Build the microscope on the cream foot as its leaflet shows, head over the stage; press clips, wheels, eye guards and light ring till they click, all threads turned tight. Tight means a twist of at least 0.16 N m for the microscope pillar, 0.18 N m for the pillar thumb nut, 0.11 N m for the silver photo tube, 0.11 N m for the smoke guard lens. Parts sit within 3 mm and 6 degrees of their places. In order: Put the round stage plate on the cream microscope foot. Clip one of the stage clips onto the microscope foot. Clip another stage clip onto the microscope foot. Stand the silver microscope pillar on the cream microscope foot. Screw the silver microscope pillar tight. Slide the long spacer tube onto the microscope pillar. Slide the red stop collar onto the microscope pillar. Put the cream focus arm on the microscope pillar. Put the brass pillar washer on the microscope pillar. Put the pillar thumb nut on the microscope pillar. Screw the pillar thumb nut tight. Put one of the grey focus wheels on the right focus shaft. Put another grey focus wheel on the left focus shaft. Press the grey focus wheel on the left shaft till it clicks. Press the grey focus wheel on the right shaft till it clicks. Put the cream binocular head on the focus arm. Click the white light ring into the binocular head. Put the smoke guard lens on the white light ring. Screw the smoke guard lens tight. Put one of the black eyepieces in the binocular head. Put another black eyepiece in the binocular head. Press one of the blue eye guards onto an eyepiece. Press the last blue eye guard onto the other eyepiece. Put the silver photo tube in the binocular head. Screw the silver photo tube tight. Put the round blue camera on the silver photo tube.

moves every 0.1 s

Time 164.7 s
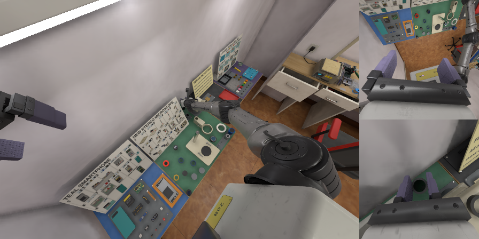C563 R511712408475562575595500532033e565630328 L433558271527596505583474550094e396544197

R500494501500501501500
R501486501499502502500
R503469502498506505500
R505454501496510508500
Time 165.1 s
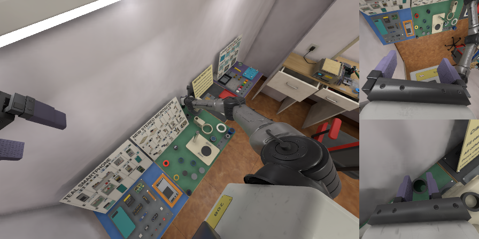C563 R512704408476562575596505526033e571627331 L433558271527596505583474550094e396544197

R508441500493515512500
R509436499491520516500
R510435496489525519500
R510438493487529521500
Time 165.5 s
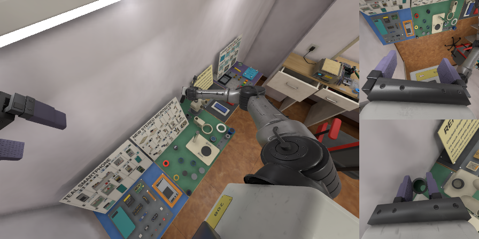C563 R516678407484567572595529494033e586614336 L433558271527596505583474550094e396544197

R511443489486531522500
R512449485485533523500e521476505
R512456480484535522500
R511462477483536521500
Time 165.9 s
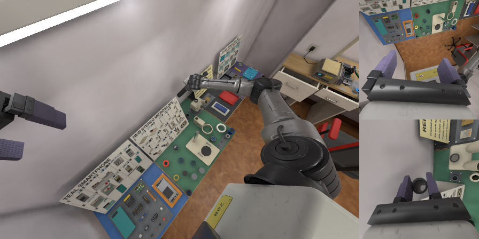C563 R521658400493578562568549446033e596604338 L433558272527596505583474550094e396543197

R509469474482537520500
R509475472482537519500
R508480470481537518500
R507484469480537516500
